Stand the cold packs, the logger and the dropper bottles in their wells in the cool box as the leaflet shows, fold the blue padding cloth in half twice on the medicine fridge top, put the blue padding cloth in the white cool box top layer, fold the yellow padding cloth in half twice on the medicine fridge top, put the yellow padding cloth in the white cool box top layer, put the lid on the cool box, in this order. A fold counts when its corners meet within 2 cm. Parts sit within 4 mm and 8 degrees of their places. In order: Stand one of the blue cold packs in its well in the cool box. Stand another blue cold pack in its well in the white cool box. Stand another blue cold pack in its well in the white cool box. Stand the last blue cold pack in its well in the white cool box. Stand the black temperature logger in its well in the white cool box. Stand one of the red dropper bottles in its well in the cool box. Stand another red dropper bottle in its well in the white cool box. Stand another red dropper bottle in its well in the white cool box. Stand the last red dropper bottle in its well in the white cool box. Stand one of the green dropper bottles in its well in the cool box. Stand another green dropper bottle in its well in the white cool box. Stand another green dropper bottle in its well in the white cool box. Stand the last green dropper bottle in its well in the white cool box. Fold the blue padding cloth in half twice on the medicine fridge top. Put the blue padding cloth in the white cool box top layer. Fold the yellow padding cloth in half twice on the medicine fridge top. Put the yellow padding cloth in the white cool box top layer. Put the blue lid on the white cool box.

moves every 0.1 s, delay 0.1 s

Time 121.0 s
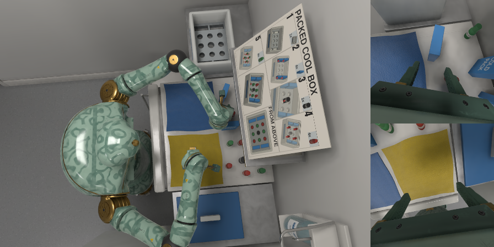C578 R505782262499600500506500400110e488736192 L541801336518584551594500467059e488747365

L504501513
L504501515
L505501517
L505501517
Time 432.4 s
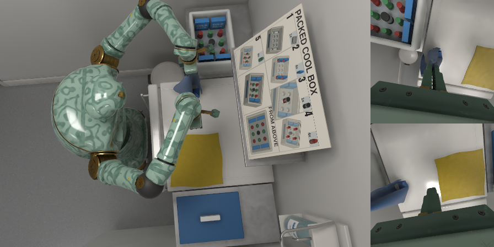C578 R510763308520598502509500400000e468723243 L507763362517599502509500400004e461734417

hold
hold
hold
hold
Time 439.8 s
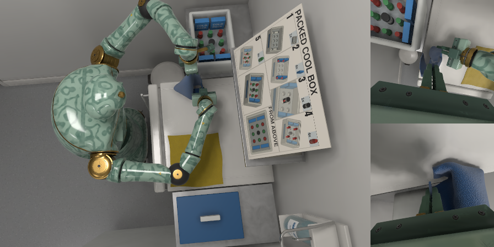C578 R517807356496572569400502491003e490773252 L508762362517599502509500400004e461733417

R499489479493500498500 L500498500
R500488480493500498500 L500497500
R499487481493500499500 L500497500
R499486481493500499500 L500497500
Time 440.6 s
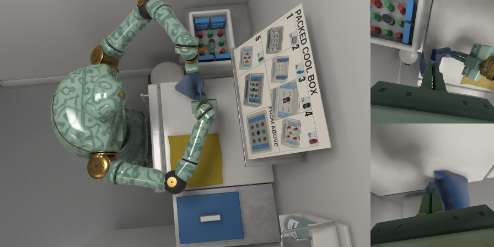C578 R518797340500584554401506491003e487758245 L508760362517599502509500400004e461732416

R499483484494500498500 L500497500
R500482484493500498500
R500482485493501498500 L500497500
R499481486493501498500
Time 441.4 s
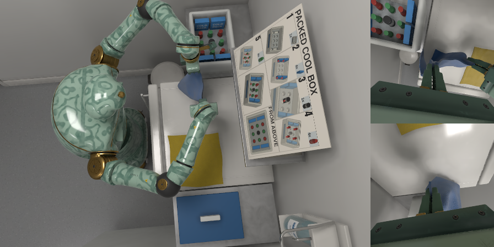C578 R517782327506593537401510491003e482744243 L509759362517599502509500400004e461731415

R499478489493501498500 L500497500
R499477490493501498500 L500497500
R499476491494501498500 L501497500
R498477492494501498500
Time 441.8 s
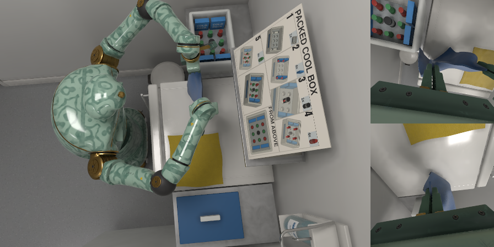C578 R517773323509596528401512491003e478736245 L509758362517599502509500400004e461731415

R498479493494501498500 L500498500
R499482495494501498500
R499486497 L499498500
R499490498498500499500 L500498500
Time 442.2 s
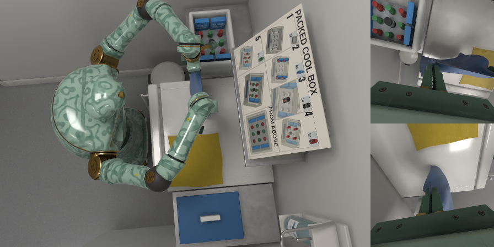C578 R517765320512597520401514491003e474729248 L510757362517599502509500400004e461730414

hold
R499498499499500499500
hold
hold
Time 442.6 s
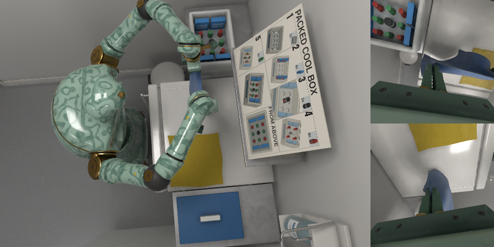C578 R517763320512597519401514491003e473728249 L510757362517599502509500400004e461730414

hold
hold
hold
hold
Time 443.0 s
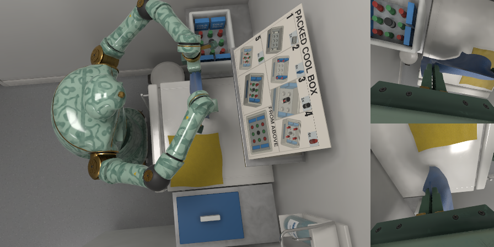C578 R517763320512597519401514491003e473727249 L510757362517599502509500400004e460730414

hold
hold
hold
hold
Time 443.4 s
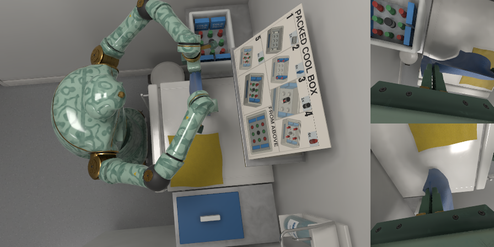C578 R517763320512597519401514491003e473727249 L510757362517599502509500400004e460730414

hold
hold
hold
hold
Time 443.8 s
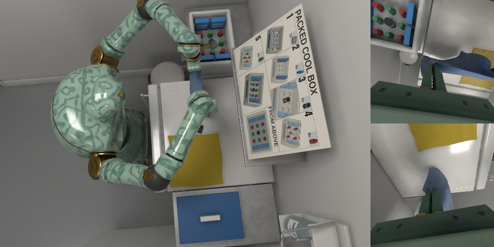C578 R517763320512597519401514491003e473727249 L510757362517599502509500400004e460730414

hold
hold
hold
hold
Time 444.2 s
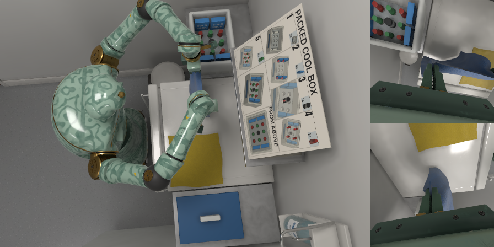C578 R517763320512597519401514491003e473727249 L510757362517599502509500400004e460730414

hold
hold
hold
hold
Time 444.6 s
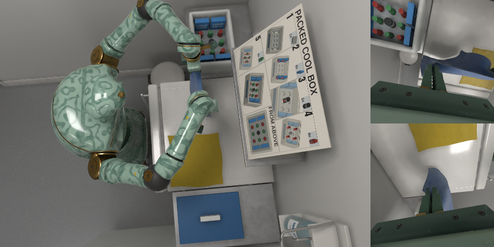C578 R517763320512597519401514491003e473727249 L510757362517599502509500400004e460730414

hold
hold
hold
hold
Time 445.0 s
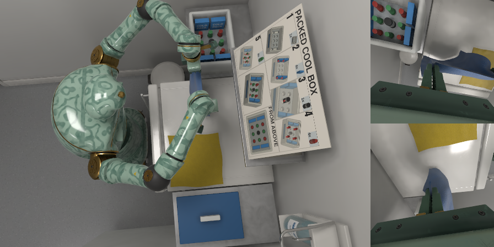C578 R517763320512597519401514491003e473727249 L510757362517599502509500400004e460730414

hold
hold
hold
hold
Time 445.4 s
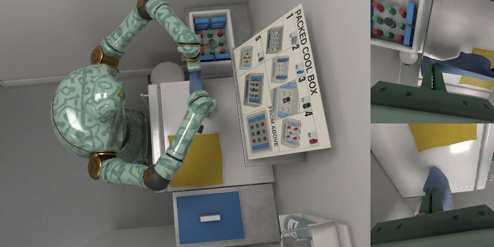C578 R517763320512597519401514491003e473727249 L510757362517599502509500400004e460730414

hold
hold
hold
hold
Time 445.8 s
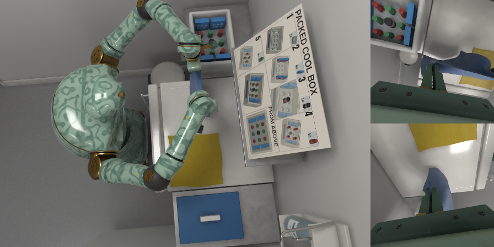C578 R517763320512597519401514491003e473727249 L510757362517599502509500400004e460730414

hold
hold
hold
hold
R507499501500500498500 L505499501500500497500
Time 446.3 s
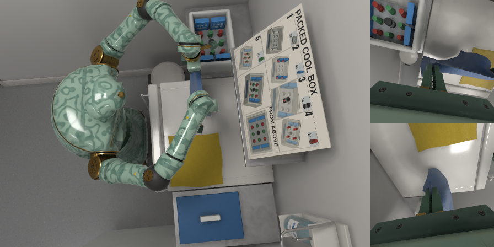C578 R517763320512597519401514491003e473727249 L510757362517599502509500400004e460730414

R515499502500500495500 L513500502500500494500
R522500503500500492500 L520501504501500490500
R523502503500500491500 L522503505501500488500
R510509501500500493500 L509510503499500493500
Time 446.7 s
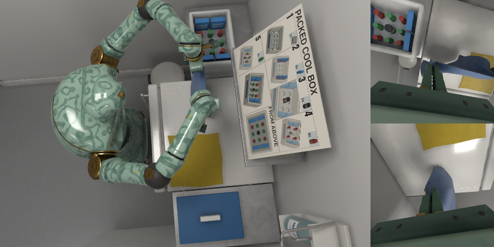C578 R522763320518597519402520491003e474728251 L515757363525597502509500400004e461731415

R495517500499500496500 L493517500498500499500
R484519498498500499500 L483520499498500503500
R480518498498500501500 L480519499498500504500
R478518498498500502500 L479518499498501505500
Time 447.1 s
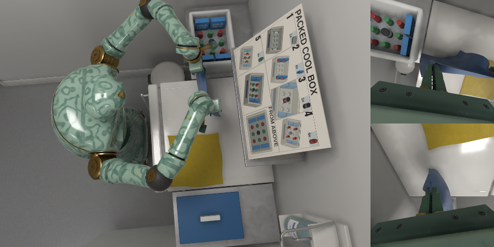C578 R523769321524595518404526491003e475730248 L515764364529596501509498400004e462736419

R478518498 L478518499498501505500
R478518498499501501500 L478518499498500504500
R478518497498501502500 L478518499498500504500
R478518498e499500496 L479518499498500505500
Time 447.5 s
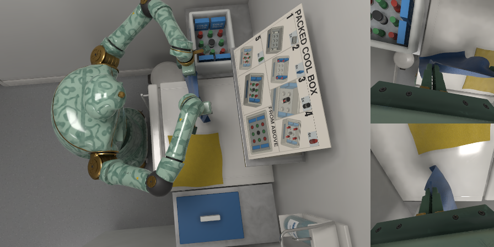C578 R514777320523596515403524491003e475731244 L506772363524597497508495400004e461742424

R479518498498500502500 L479518499498500505500
R479517498498500501500 L479518498498501504500
R478517498498500501500 L479517498498501504500
R478518498498500502500 L479518499498500505500
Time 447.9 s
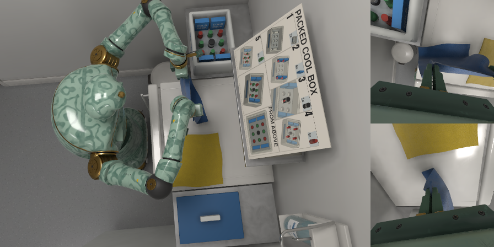C578 R505785319521597512403522491003e475732242 L497779362518598494508493401004e461747428

R479518498 L479518499498500505500
R479518498498500502500 L479518499498500505500
R478518498498501502500 L479518499498500506500
R478518498498501503500 L479518499498500506500
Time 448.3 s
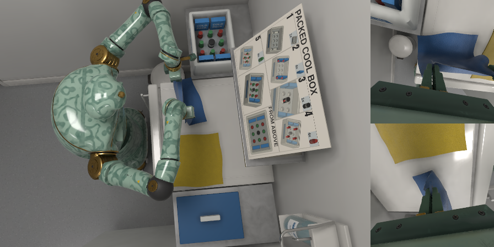C578 R496793318519598510402520490003e476734240 L489787361512599491509490401004e461753432

R478518498 L480518498498500506500
R479518498499500502500 L480519498498500506500
R479518498499500502500 L479518499498500506500
R478518498498500503500 L479518499498500506500
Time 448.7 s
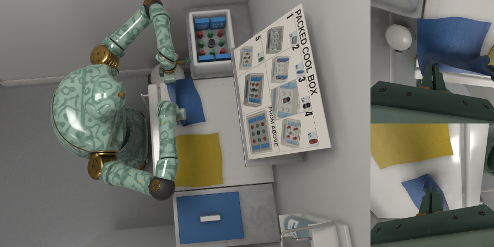C578 R488801316516598507402517491003e477736241 L480795360503599488509488401004e461759434

R477518498498500502500 L479518499498500506500
R478516498498500502500 L478518499498500505500
R478513498 L478517498498500505500
R477511498499500502500 L478516498498500506500
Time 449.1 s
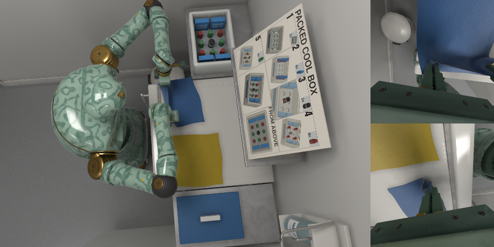C578 R480808316514599505401515491003e479738243 L473802360496599486510486401004e460765436

R477511497498500502500 L478516498498500506500
R479511498498500502500 L480514499498500505500
R482509498 L483512499498500504500
R487506499499500501500 L487509500499500503500
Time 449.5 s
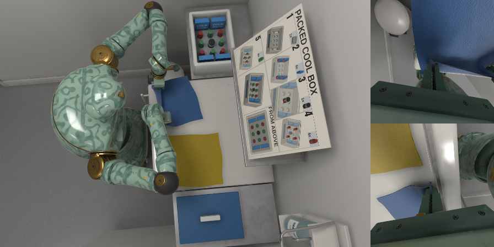C578 R470814314512599502401512490003e481740245 L463810359488598483512484402004e459771438

R491504499 L491506500499500502500
hold
L498500500
hold
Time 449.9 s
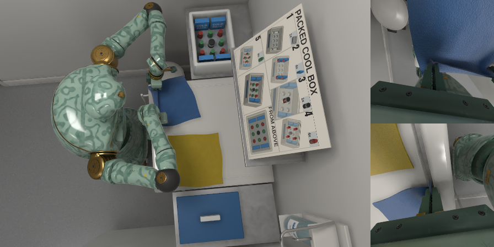C578 R466816314511599501401511490003e481741247 L459813359485597481512483402004e458774439

hold
R497500500500500501513
R495500499500500501527
R492499499
R491497499500500500504
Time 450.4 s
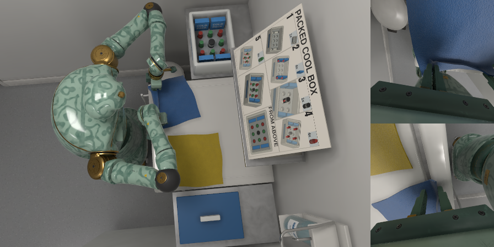C578 R465816314510599501401510490031e481741247 L459813359485597481512483402004e458774439

R492491500
R495486500
R497479500
R500474500
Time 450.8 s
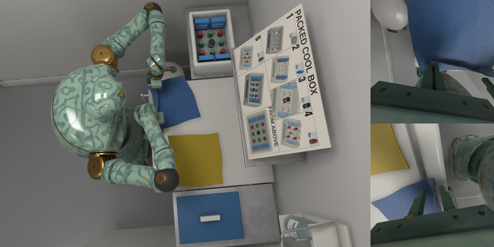C578 R462812314510599501401510490035e480739247 L459813359485597481512483402004e458774439

R507477501
R515483502
R525485504 L500500500
R532484506
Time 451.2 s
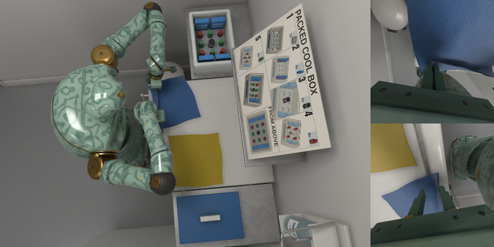C578 R464804314510599501401510490035e478735245 L459813359485597481512483402004e458774439

R536491508499498501500
R537499510499495503500
R538505511499494503500
R538507511500494503500
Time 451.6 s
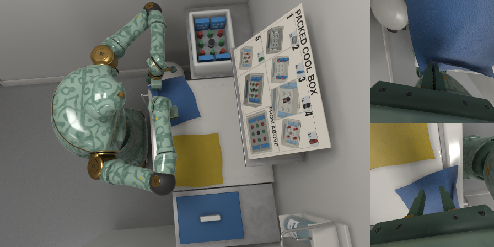C578 R479800318507600501401507487035e478735245 L459813359485597481512483402004e458774439

R537508511500494503500
R537509511499494503500
R535512512499494502500
R533516512500495502500
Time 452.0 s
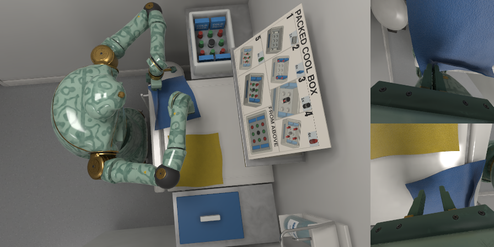C578 R495803323501600500402501478035e481740252 L459813358485597481512483402004e458774439

R526521509
R519523506500499500500
R511520504
R507513503
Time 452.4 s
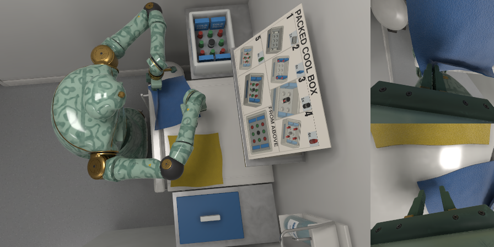C578 R506811327498600500403498474035e485746258 L459813359485597481512483402004e458774439

R503506502
hold
R499500500
hold
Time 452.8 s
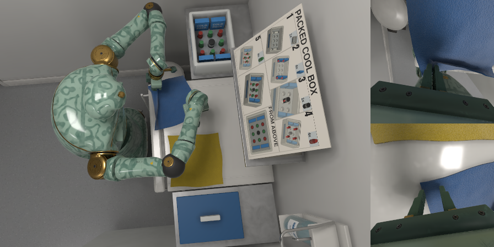C578 R508814328499600500403499474035e486748260 L459813359485597481512483402004e458774439

hold
R499501500
R497502500
R496504500500500499500
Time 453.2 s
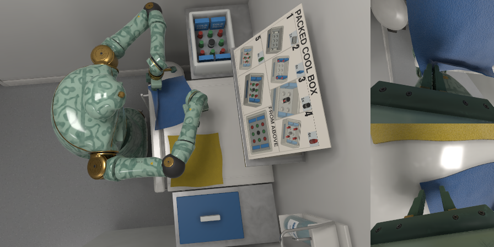C578 R508815328499600500404499474035e486748260 L459813359485597481512483402004e458774439

R496504500
R496504500
R496504500
R497503500
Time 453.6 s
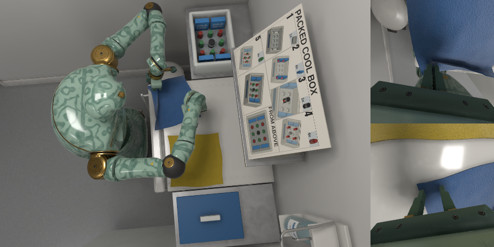C578 R507817328500600500404500474035e486749259 L459813359485597481512483402004e458774439

R498502500
R499502500
R499502500
R499502500
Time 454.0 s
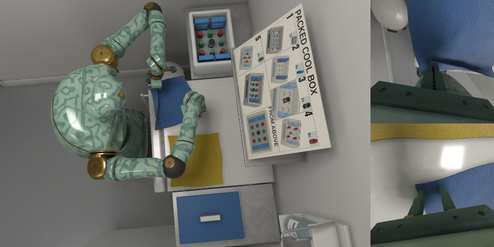C578 R506818328500600500403500474035e486750259 L459813359485597481512483402004e458774439

hold
R499501500
R499502500
R499503500
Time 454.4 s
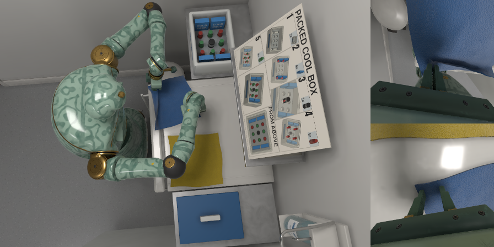C578 R506819328500600500403500474035e486750259 L459813359485597481512483402004e458774439

R499499500
hold
hold
hold
hold
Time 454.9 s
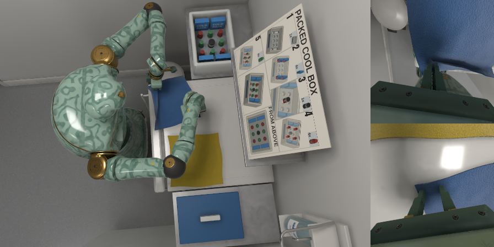C578 R506819328500600500403500474035e486750259 L459813359485597481512483402004e458774439

R500500500
hold
R501500499 L501499500500500499500
R504500497500502499500 L504500501501500498500
R508500494500503499500 L508500501501500497500
R511500492500504500500 L510500501501500496500
R513500492500505500500 L511500502502500495500
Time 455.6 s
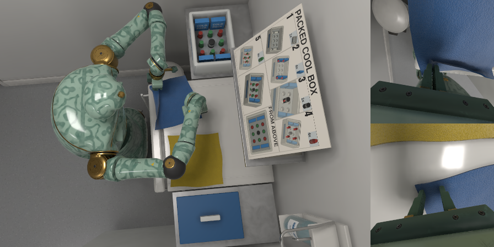C578 R508819326501600500403500476035e486750259 L461813359488598482511484402004e458773439

R513500492500505500500 L512500502502500495500
R513500491500504500500 L512500502502500494500
R513500491500504500500 L512500502502500494500
R513500491500505499500 L512500502501500495500
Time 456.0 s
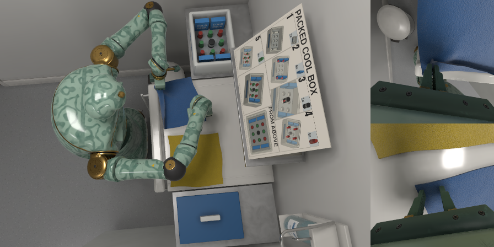C578 R514819323500600500401500483035e487751257 L466814360495599486510486401004e459772438

R512500492500505499500 L512500502501500495500
R512500492500505500500 L512500502502500495500
R513500492500504500500 L512500501502500495500
R512500492500504500500 L510500501502500495500
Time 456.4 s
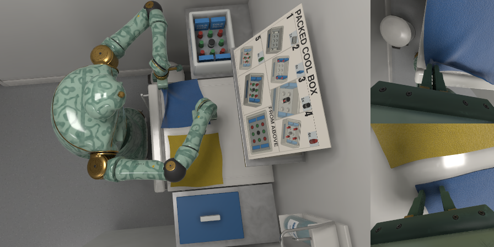C578 R520819320500600500400500490035e487752256 L472814361502599488509488401004e459770438

R510500493500504499500 L508500501501500496500
R508499494500503499500 L507499501501500497500
R506500496500502500500 L505499501501500498500
R503500498500501500500
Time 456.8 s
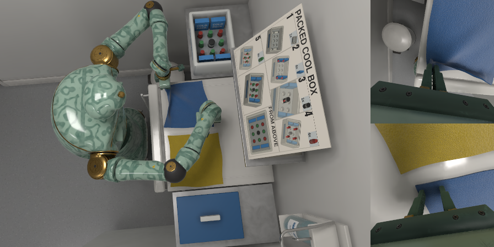C578 R523819317500600500400500495035e487752255 L475814361507599490509489401004e460769437

L500500500500500499500
hold
hold
L499499500500500500512
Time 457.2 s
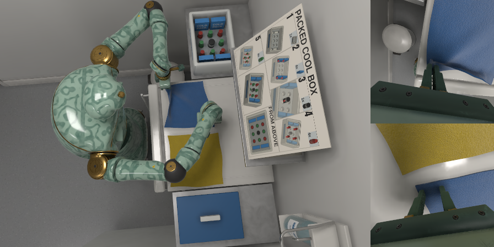C578 R524819317500600500400500496035e487752255 L476814362508599490508489401004e460769437

L498499500500500500524
L495498500
L493496500500500500506
L491493500
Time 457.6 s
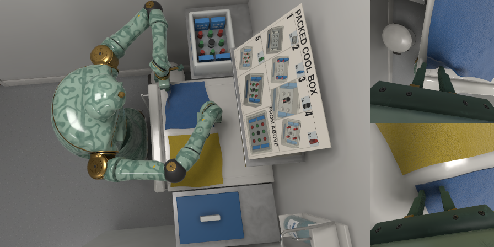C578 R524819317500600500400500495035e487752255 L475814362508599490508489401028e459769437

L491490499
L492485499
R500499500 L494481499
R499494500 L496480499
